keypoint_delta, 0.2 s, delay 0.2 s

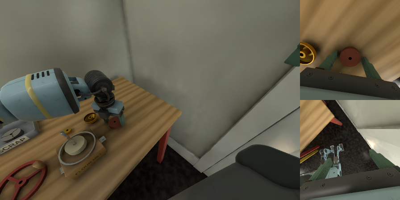R 319 66 202, 0 100 0, 93 0 35, 110. L -166 390 274, 0 100 0, 98 0 -21, 73. Base. Camera 410, 0 68 73, 100 0 0

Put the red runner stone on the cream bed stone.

R500500500 L500503500469500507530500494
